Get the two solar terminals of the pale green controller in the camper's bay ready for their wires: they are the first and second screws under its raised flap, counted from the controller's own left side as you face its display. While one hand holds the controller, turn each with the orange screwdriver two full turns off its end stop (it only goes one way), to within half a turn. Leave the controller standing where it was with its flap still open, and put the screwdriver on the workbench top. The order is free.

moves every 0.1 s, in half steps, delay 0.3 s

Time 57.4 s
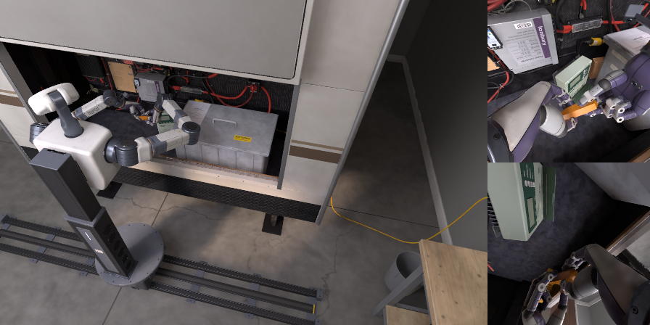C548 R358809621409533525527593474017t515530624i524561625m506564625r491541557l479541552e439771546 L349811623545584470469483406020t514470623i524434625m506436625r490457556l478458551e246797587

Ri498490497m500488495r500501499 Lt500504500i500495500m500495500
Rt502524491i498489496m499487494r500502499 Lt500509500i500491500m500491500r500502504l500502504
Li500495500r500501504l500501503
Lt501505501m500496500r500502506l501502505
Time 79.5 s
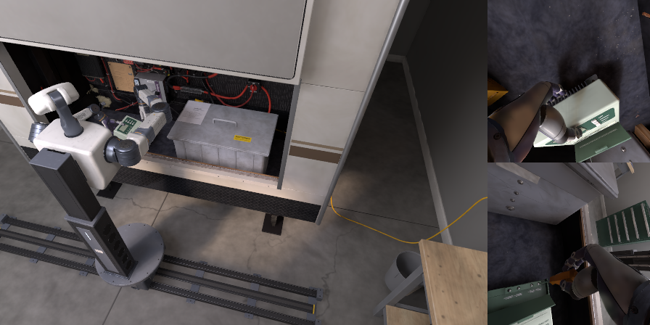C548 R357824622470595505571526434017t515529624i523560625m505563625r490543556l478542551e401758571 L301859651595528488527404491066t515493624i521412625m504412625r488412622l473404606e233802577

R501498497531392490500
R499498498531394490500
R499498498532394490500
R499498498531394490500
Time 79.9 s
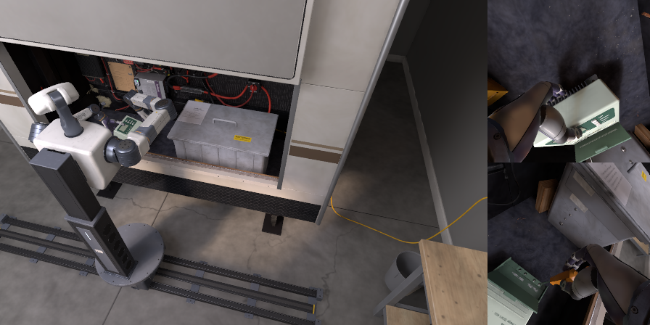C548 R357824622474596505596526507017t515530624i523560625m505563625r490543556l478542551e410751568 L301859651595528488527404491066t515493624i521412625m504412625r488412622l473404606e233802577

R501498497529402491500
R501498497519438495500t500525491m501485493
R502498499508476499500
hold
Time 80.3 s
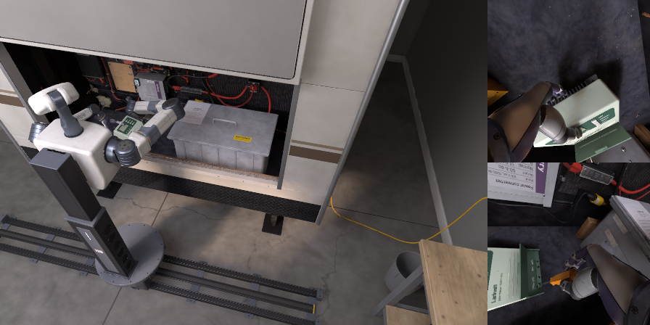C548 R357824622477597507566511575017t515530624i523560625m505563625r490543556l478542551e423747562 L301859651595528488527404491066t515493624i521412625m504412625r488412622l473404606e233802577

hold
R500498500t501524492i499491497m499486494
R498498501501498502500
R494500502503494503500
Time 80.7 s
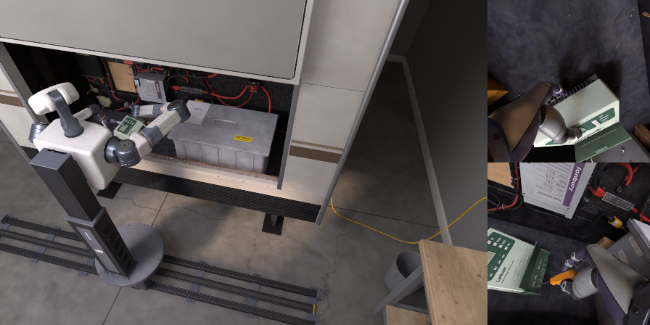C548 R357824622477597508550505586017t514529624i523560625m507563625r490543556l478542551e425747560 L301859651595528488527404491066t515493624i521412625m504412625r488412622l473404606e233802577

R494504502
R496508500t502522492i498493497m498487494
R496512500
R496514500m499487494
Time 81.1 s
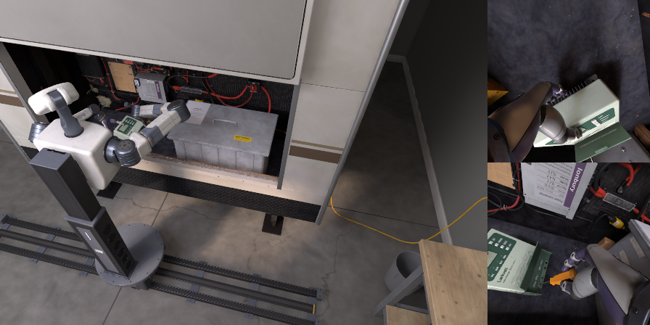C548 R356824623475597509548505587017t514529624i524559625m507563625r490543556l478542551e425748560 L301859651595528488527404491066t515493624i521412625m504412625r488412622l473404606e233802577

R497514499t502524491i498491497m500485493
Rt503527490i498490497m500484493
Rt503529489i498489496m499483492
hold
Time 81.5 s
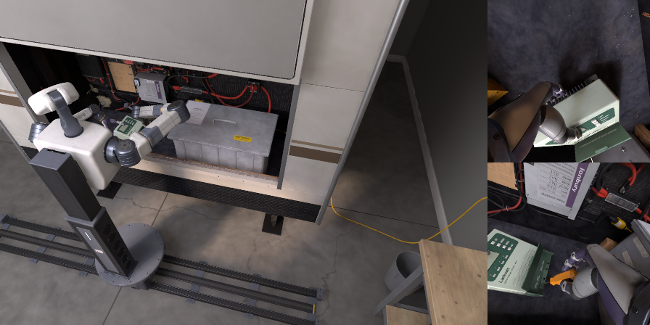C548 R356825623475596509548504587017t514529624i523560625m506563624r490543556l478542551e425749560 L301859651595528488528404491066t515492624i521412625m504412625r488412622l473404606e234802577

hold
R500498496
R504488494
R504486499
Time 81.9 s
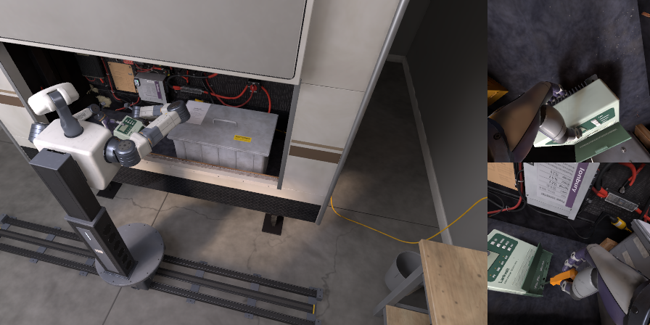C548 R356826623475596510548504587017t514530624i523559625m506563624r490543556l478542551e425749560 L301859650595529488528404491066t515492624i521412625m504412625r488412622l473404606e234802577

R504490499
hold
Rt503528490i498490497m500484493
hold
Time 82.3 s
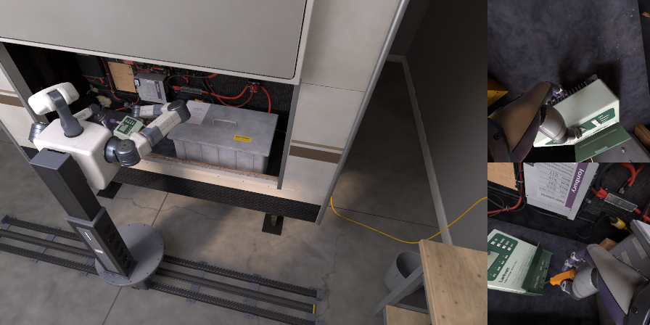C548 R356824623475596509548505587017t514529624i523559625m506563624r490543556l478542551e426748560 L301859651595528488527404491066t515492624i521412625m504412625r488412622l473404606e233802577

R501500497498500501500
R507504495497502503500t502525491i498490496m499485493
R509508495497504503500t502524491
R503510497t501522492i498491497m499486494
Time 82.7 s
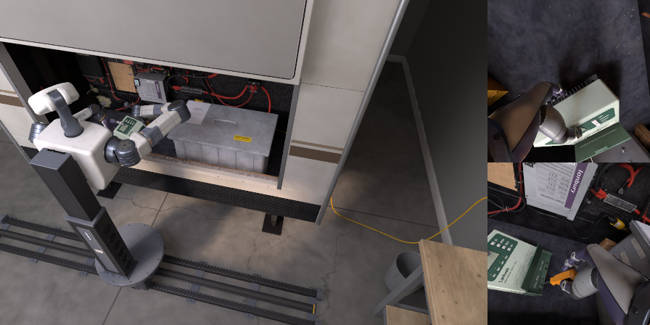C548 R356824623475596509548505587017t515530624i523560625m507564625r490543556l478542551e426748560 L301859651595528488527404491066t515492624i521412625m504412625r488412622l473404606e233802577

R497510499i499492497
R496514500
R496512500t502523492i498491497
hold
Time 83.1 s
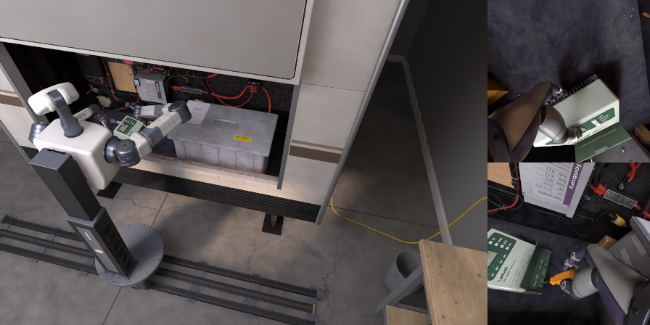C548 R357825622474596507550507586017t515530624i523560625m506564625r490543556l478542551e426749560 L301859651595528488528404491066t515492624i521412625m504412625r488412622l473404606e233802577

Rt502524491i498491497m499485493
hold
hold
R500504500486542503500t502525491i498490497m500484493
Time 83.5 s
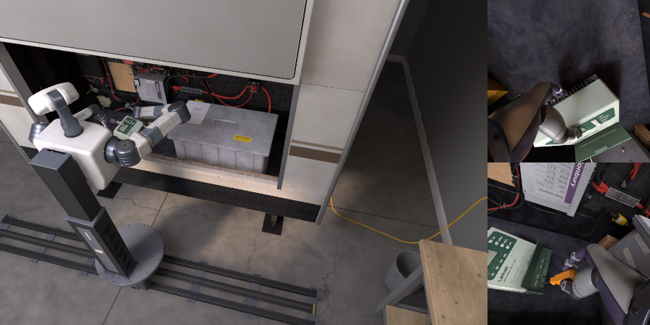C548 R356827622474596508550507586017t515530624i523560625m506564625r490543556l478542551e426750560 L301859651595528488528404491066t515492624i521412625m504412625r488412622l473404606e233802577

R502504499475584507500
R497504499468604510500
R497504497465608509500m499485493
R499504496465608509500
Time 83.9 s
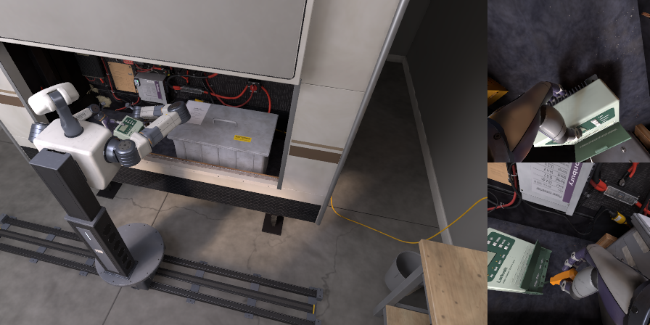C548 R357827622473596507564512576017t515530624i523560625m506563625r490543556l478542551e421751563 L301859651595529488528404491066t515492624i521412625m504412625r488412622l473404606e233802577

R499504496465610509500
R499504498466610511500
R499504496466608511500t501524491
R499504496467608508500
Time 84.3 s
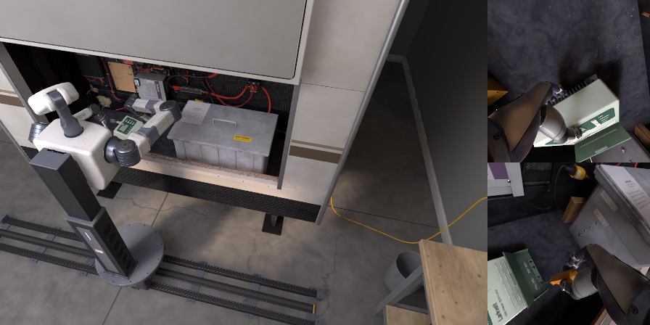C548 R357827622471596506596528509017t515530624i523560625m506563624r490543556l478542551e408756569 L301859651595528488528404491066t515492624i521412625m504412625r488412622l473404606e233802577

R499502498467608508500
R499504498466608511500
R499504498466608511500
R501504497466608511500
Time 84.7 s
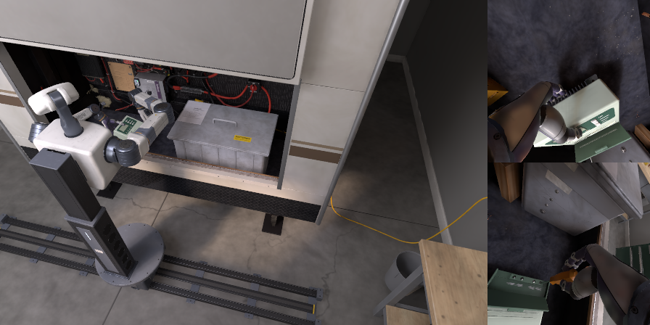C548 R357827622470595506572527436017t515530624i523560625m506564624r490543556l478542551e399762571 L301859651595528488528404491066t515492624i521412625m504412625r488412622l473404606e233802577

R501504497468610510500
R502504499468608510500
R501504497468608510500
R501504497466610511500
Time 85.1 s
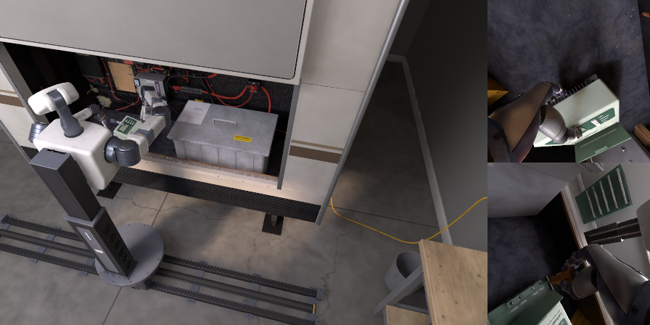C548 R357827622468595508506510401017t515530624i523560625m506564625r490543556l478542551e400769570 L301859651595528488527404491066t515492624i521412625m504412625r488412622l473404606e233802577

R501504497466610513500
R502504499468610512500
R501504497468610512500
R501504497466610511500
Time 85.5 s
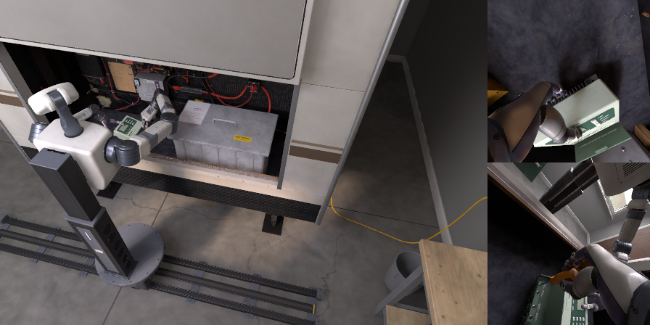C548 R357827622469595510436488424017t515530624i523560625m506564624r490543556l478542551e414776563 L301859651595528488527404491066t515492624i521412625m504412625r488412622l473404606e233802577

R501504497468604512500
R499502498480568510500
hold
hold
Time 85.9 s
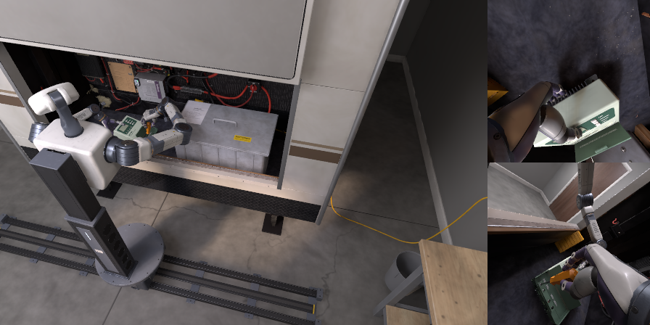C548 R357827622471595511404472492017t515530624i523560625m506563624r490543556l478542551e432781549 L301859651595528488528404491066t515492624i521412625m504412625r488412622l473404606e233802577

hold
hold
R505492496
R509480495502494499500
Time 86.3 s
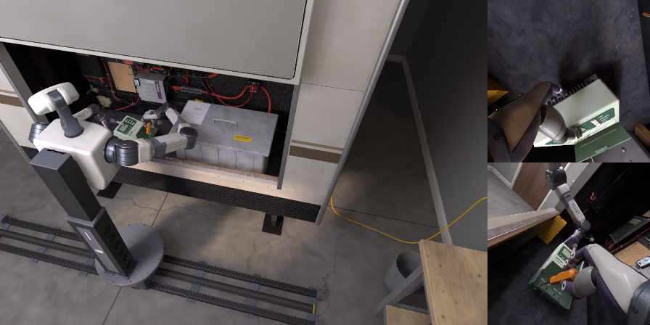C548 R357827622471595512406469513017t515530624i523560625m506563624r490543556l478542551e434781546 L301859651595528488528404491066t515492624i521412625m504412625r488412622l473404606e233802577

R507480497511460496500
R504490499525420493500
R500496500531396490500
R498498501532392490500
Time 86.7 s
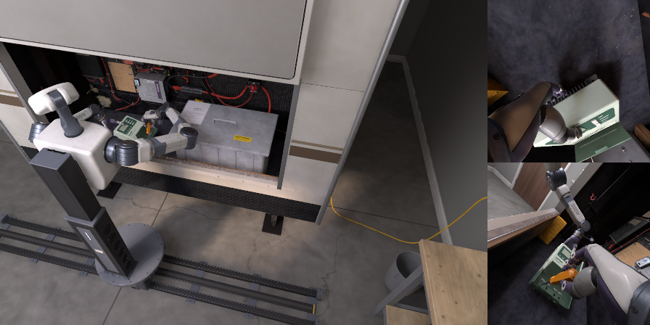C548 R358825622471595512405470509017t515530624i523560625m506563624r490543556l478542551e434780547 L301859651595528488527404491066t515492624i521412625m504412625r488412622l473404606e233802577

R497498499532390490500
R497496499532392490500
R499496498532390490500
R499498498532390490500
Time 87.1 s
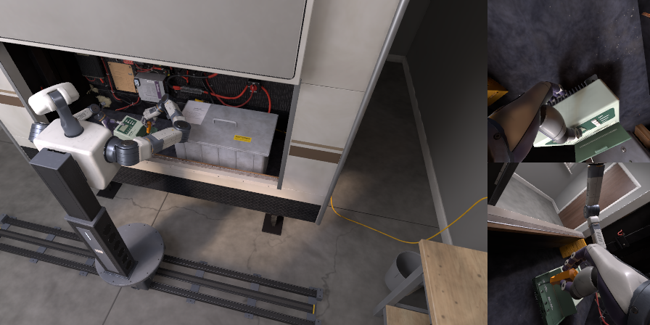C548 R358825622469594511421481441017t515530624i523560625m506563624r490543556l478542551e417776561 L301859651595528488527404491066t515492624i521412625m504412625r488412622l473404606e233802577

R499498498534390487500
R500496500534392487500
R500496500534392487500e478452515
R500496500532392490500
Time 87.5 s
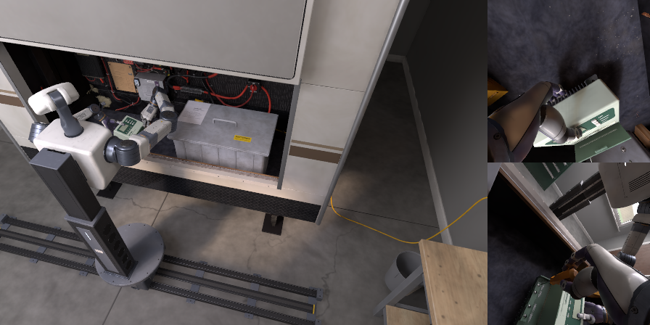C548 R358825622467594509483503401017t515530624i523560625m506563624r490543556l478542551e402768569 L301859651595528488527404491066t515492624i521412625m504412625r488412622l473404606e233802577

R499498498532392490500e511452502
R499498498532392490500
R500498500532392490500
R501498497532394490500
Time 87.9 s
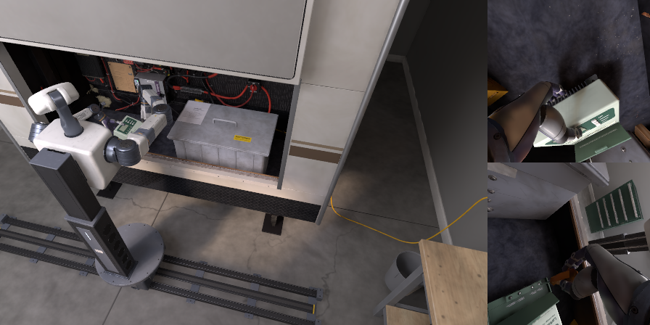C548 R358824622468595507555524420017t515530624i523560625m506563624r490543556l478542551e401760571 L301859651595528488527404491066t515492624i521412625m504412625r488412622l473404606e234802577

R501498497532394490500e549474483
R499498498532394490500
R500498500532394490500
R500496500533392492500
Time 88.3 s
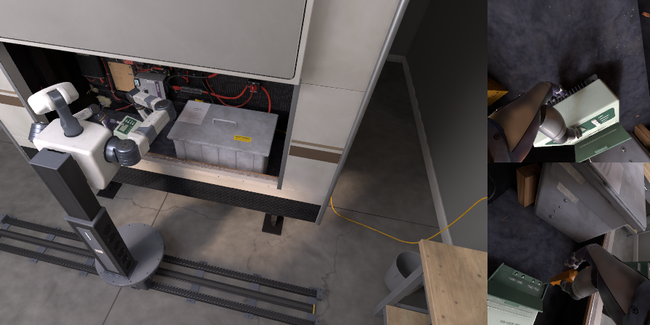C548 R358824622471595506594530486017t515530624i523560625m506563624r490543556l478542551e409753569 L301859651595528488527404491066t515492624i521412625m504412625r488412622l473404606e233802577

R499498498533392492500
R499498498531400492500
R501498497521436494500i499491497m499486494
R501498497
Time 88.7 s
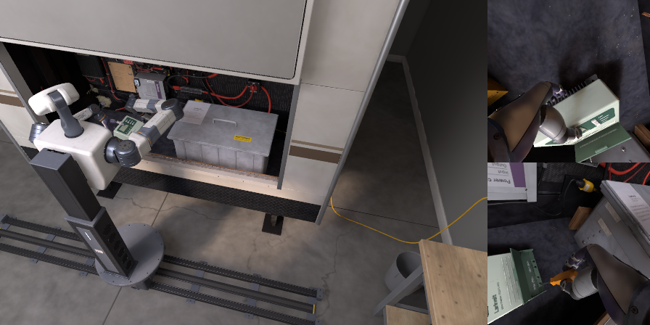C548 R357824622473596506578518560017t515530624i523560625m506563624r490543556l478542551e421749563 L301859651595528488527404491066t515492624i521412625m504412625r488412622l473404606e233803577

R499498498503496501500
R500500500
hold
hold
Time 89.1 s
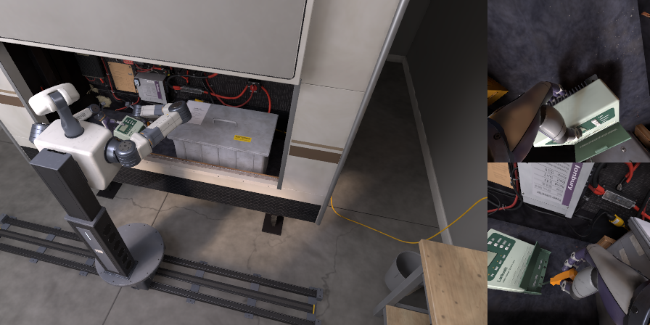C548 R357824622474596508550506586017t515530624i524560625m506564625r490543556l478542551e427748559 L301859651595529488528404491066t515492624i521412625m504412625r488412622l473404606e233803577

hold
R498500501500502500500
R497502503
R496504501
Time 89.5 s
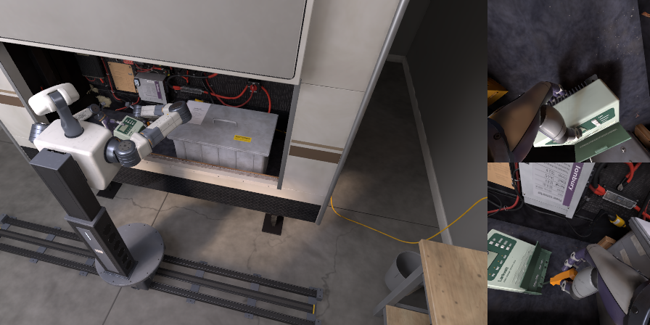C548 R357824622473596508550507587017t515530624i524560625m506564625r490543556l478542551e427748559 L301859651595528488527404491066t515492624i521412625m504412625r488412622l473404606e233803577

R496508501
R496512500
R496514500
R497510499
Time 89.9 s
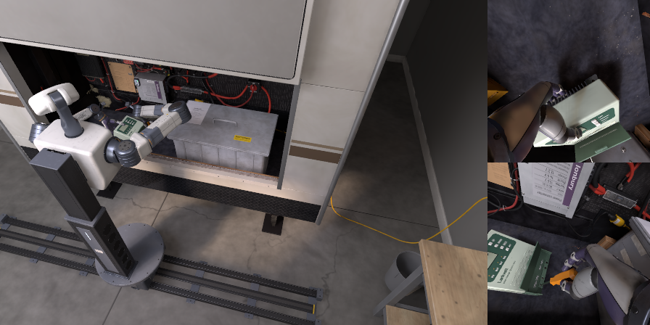C548 R357825623474596508550507586017t515530624i524560625m506564625r490543556l478542551e426749560 L301859651595528488527404491066t515492624i521412625m504412625r488412622l473404606e233803577

hold
hold
R499504498488542502500
R501504497475584507500
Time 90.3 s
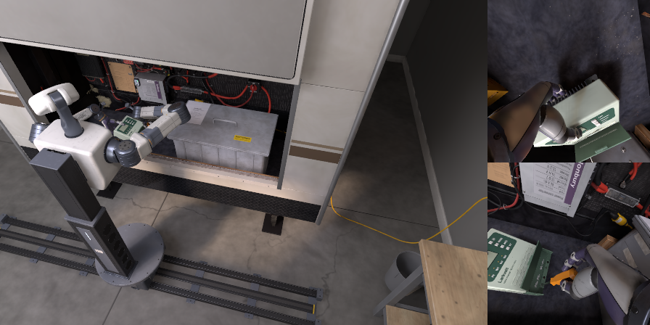C548 R356827623474596508550506586017t515530624i524560625m506564625r490543556l478542551e425750560 L301859651595528488527404491066t515492624i521412625m504412625r488411622l473404606e233803577

R497502499467606508500
R499504498465610509500
R499504496465610509500
R499504496466608511500
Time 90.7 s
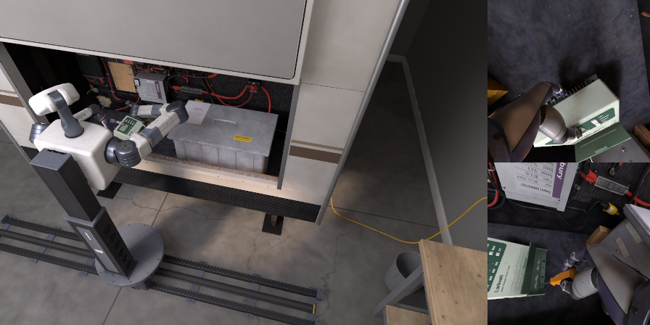C548 R357827623473596508577516562017t515530624i524560625m506564625r490543556l478542551e417753565 L301859651595529488528404491066t515492624i521412625m504412625r488412622l473404606e233803577

R499502496466608511500
R499504496467608508500
R499504496465610509500
R499502496466610511500
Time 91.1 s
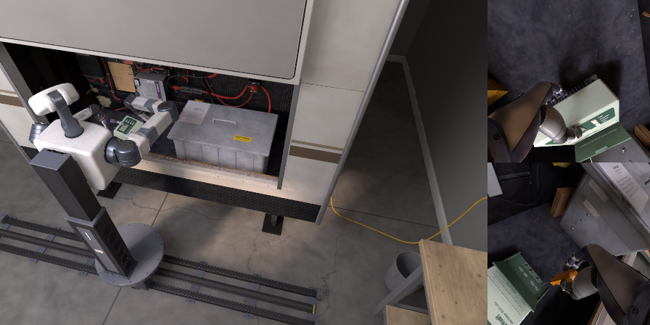C548 R357827623472596506595529488017t515530624i524560625m506564625r490543556l478542551e405758570 L301859651595528488528404491066t515492624i521412625m504412625r488412622l473404606e233803577

R499504498466610511500
R499504498468608510500
R499504498468608510500
R499504498468608510500
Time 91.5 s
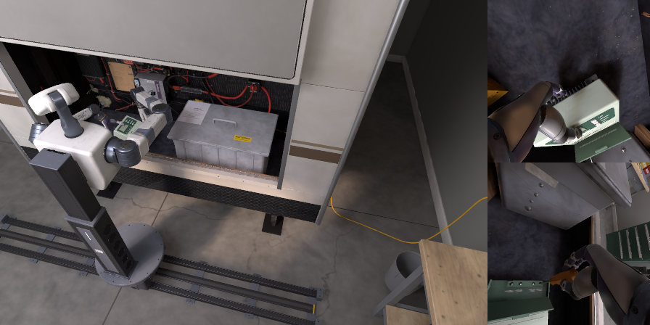C548 R356827622470595506557523422017t515530624i524560625m506564625r490543556l478542551e397765572 L301859651595528488528404491066t515492624i521412625m504412625r488412622l473404606e233803577

R501504497466610511500
R501504497466610511500
R501504497468610512500
R502504499468610512500
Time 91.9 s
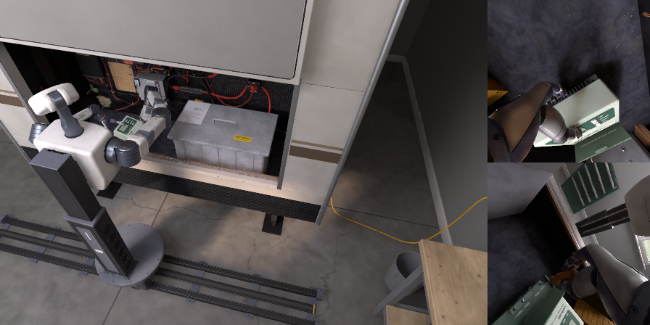C548 R356827622469595508487504401017t515530624i524560625m506564625r490543556l478542551e401771569 L301859651595528488527404491066t515492624i521412625m504412625r488412622l473404606e233803577

R502504499468608512500
R501504497466608513500i498490497
R501504497466610513500
R501504497468604512500
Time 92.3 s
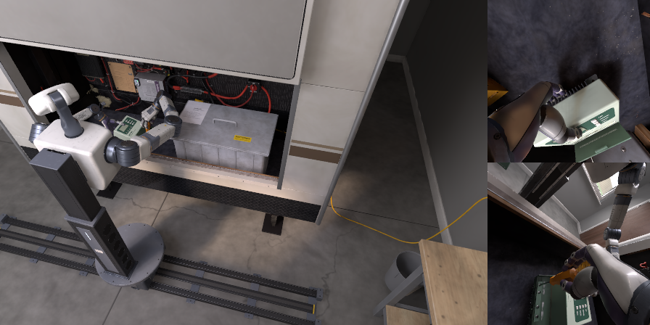C548 R357827622469595511423482438017t515530624i524560625m506564625r490543556l478542551e419779559 L301859651595528488528404491066t515492624i521412625m504412625r488411622l473404606e233803577

R500502496479568508500
R499502496t502523492i498491496
R497502499499506503500
hold
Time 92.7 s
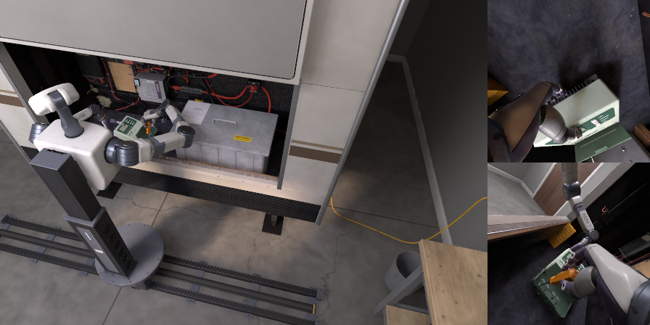C548 R357827622470595511405470508017t515530624i524560625m506564625r490543556l478542551e434782547 L301859651595529488528404491066t515492624i521412625m504412625r488411622l473404606e233803577

hold
R504490499t502525491i498490496m500485493
R508478503
R513478523
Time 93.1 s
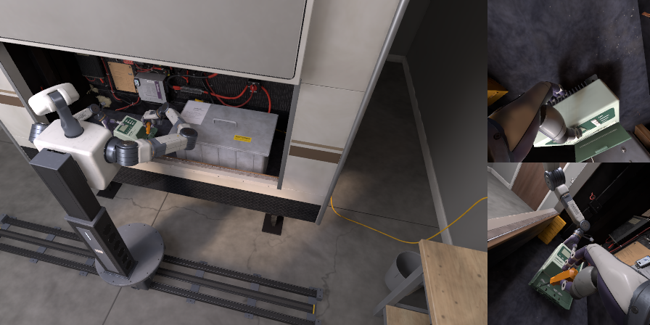C548 R357827622470595511406469514017t515530624i524560625m506564625r490543556l478542551e434782546 L301859651595528488527404491066t515492624i521412625m504412625r488412622l473404606e233803577

R515488539502494499500
R510498532513460495500
R501498515525420493500t502526490i498489496
R496498501531396490500
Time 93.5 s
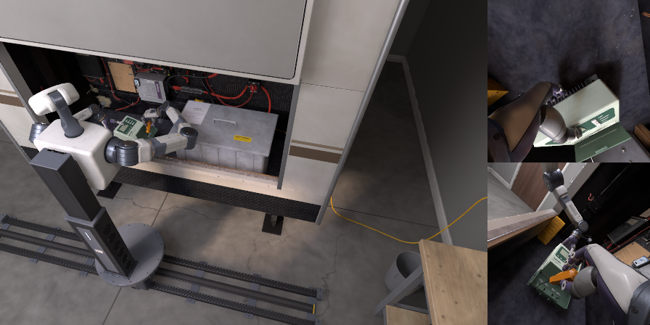C548 R359824625470595511406469514017t515530624i524560625m506564625r490543556l478542551e433781548 L301859651595528488527404491066t515492624i521412625m504412625r488412622l473404606e233803577

R497498499532390490500
R499498498534390489500
R499496498532392490500
R499496498532392488500
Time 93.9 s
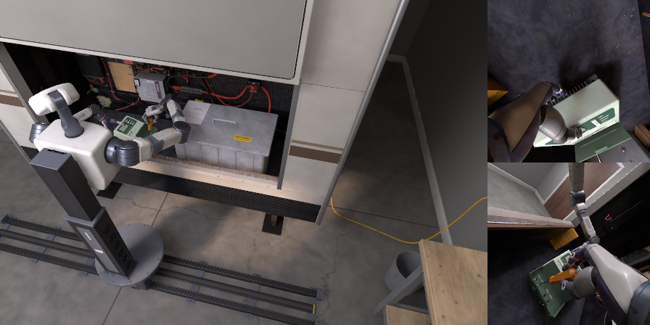C548 R359824628469594511412476458017t515530624i524560625m506564625r490543556l478542551e415777562 L301859651595528488528404491066t515492624i521412625m504412625r488412622l473404606e233803577

R499496498532392488500
R499498498534390487500
R501498497534390487500
R501498497532392488500
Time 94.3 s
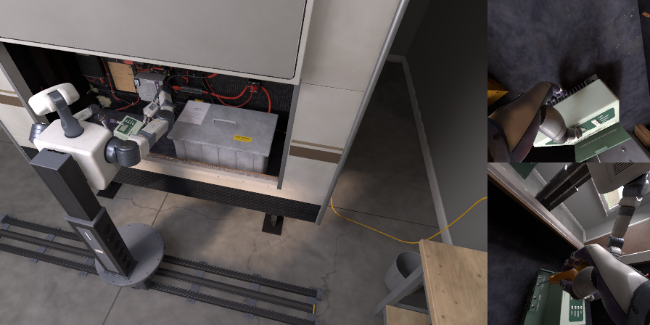C548 R359824628467594509464496407017t515530624i524560625m506564625r490543556l478542551e394768572 L301859651595528488527404491066t515492624i521412625m504412625r488412622l473404606e233803577

R502498499532394490500
R502498499532394490500
R501498497532392490500
R499498498532392490500
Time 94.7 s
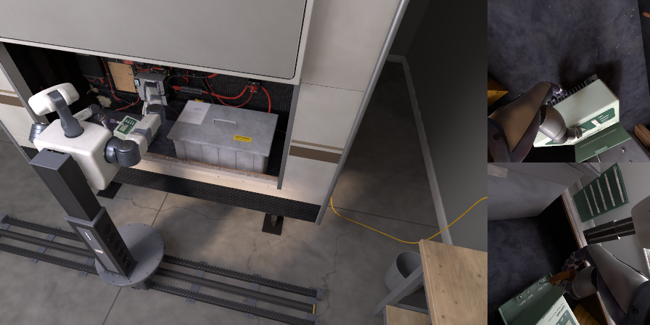C548 R359824628469595506539518410017t515530624i524560625m506564625r490543556l478542551e392763573 L301859651595528488527404491066t515492624i521412625m504412625r488412622l473404606e233803577

R499498498532394490500
R499498498532394490500
R499498498532394490500
R499498498532392490500
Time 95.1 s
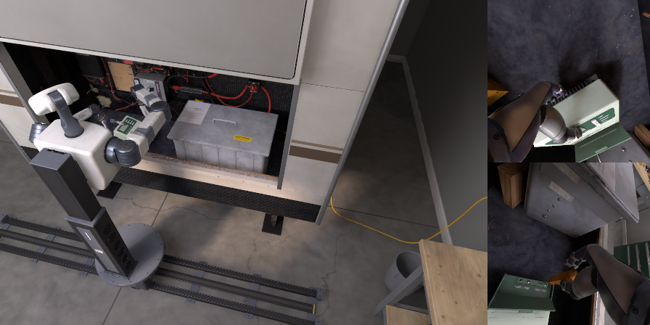C548 R359824628471596506590529467017t515530624i524560625m506564625r490543556l478542551e403757571 L301859651595528488527404491066t515492624i521412625m504412625r488412622l473404606e233803577

R499496498533394492500
R501498497531394492500
R501498497529400493500e570482458
R501498497519434495500
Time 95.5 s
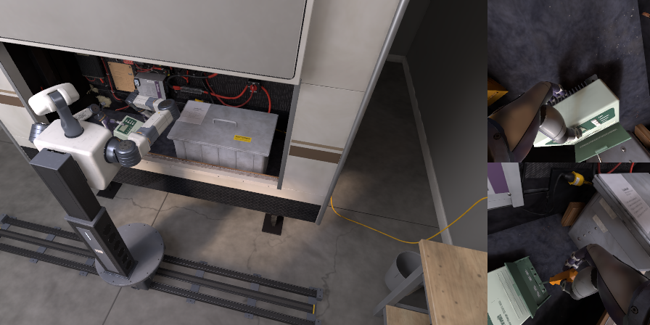C548 R359824628474596507588521543017t515530624i524560625m506564625r490543556l478542551e416751566 L301859651595528488527404491066t515492624i521412625m504412625r488412622l473404606e233803577

R499496498510474498500
R498498501
hold
hold
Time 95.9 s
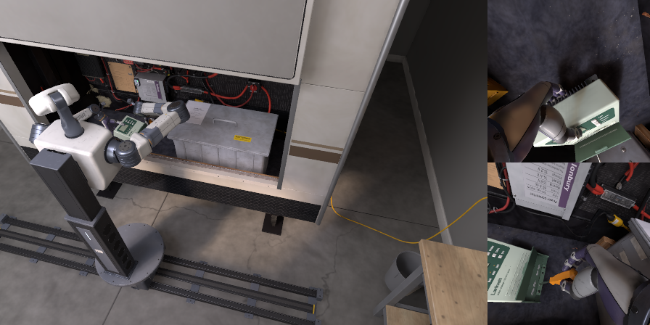C548 R359824628474596508551507586017t515530624i524560625m506564625r490543556l478542551e425749560 L301859651595529488528404491066t515492624i521412625m504412625r488412622l473404606e233803577

hold
R502500499497500499500
R501504502
R501506502497500499500
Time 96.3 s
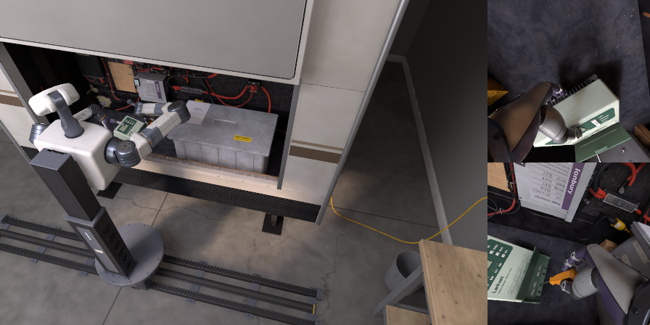C548 R359824628474596508551506586017t515530624i524560625m506564625r490543556l478542551e425749560 L301859651595528488527404491066t515492624i521412625m504412625r488412622l473404606e233803577

R498510501
R497512499
R496514500
R497508499
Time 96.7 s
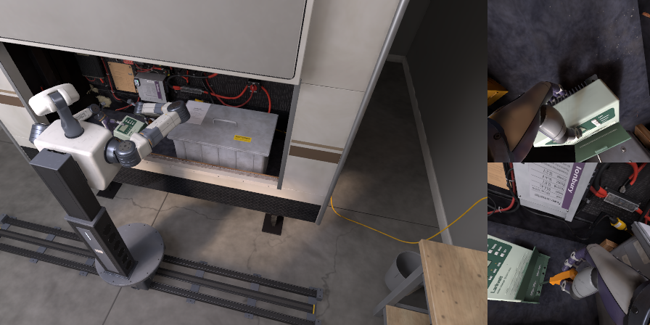C548 R359825629475597507551507586017t515530624i524560625m506564625r490543556l478542551e425750561 L301859651595528488527404491066t515492624i521412625m504412625r488412622l473404606e233803577

hold
R499502498
Lt500461492i500525498r499506500l499501500
hold
